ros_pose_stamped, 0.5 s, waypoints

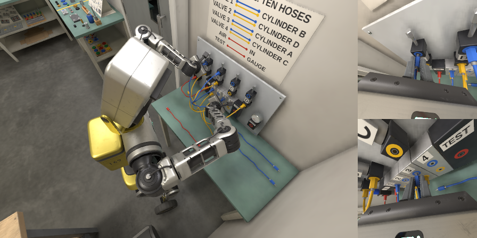R 559 151 146, 68 53 -52, 20 -80 -56, 15. L 512 334 302, 67 54 -51, 21 -80 -56, 15. Base. Camera 110 -379 986, 16 51 -84, 93 -37 -5
right_pose: {position: {x: 0.5593, y: 0.1510, z: 0.1455}, orientation: {x: -0.870, y: 0.020, z: -0.381, w: 0.312}}
right_gripper: {position: 0.0145}
left_pose: {position: {x: 0.5120, y: 0.3343, z: 0.3024}, orientation: {x: -0.870, y: 0.017, z: -0.379, w: 0.315}}
left_gripper: {position: 0.0145}
base: {forward: 0.0000, left: 0.0000, turn_left: 0.000}

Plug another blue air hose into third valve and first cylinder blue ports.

right_pose: {position: {x: 0.5826, y: 0.1508, z: 0.1466}, orientation: {x: -0.869, y: 0.022, z: -0.383, w: 0.311}}
right_gripper: {position: 0.0000}
left_pose: {position: {x: 0.5305, y: 0.3394, z: 0.3037}, orientation: {x: -0.869, y: 0.018, z: -0.382, w: 0.314}}
left_gripper: {position: 0.0005}
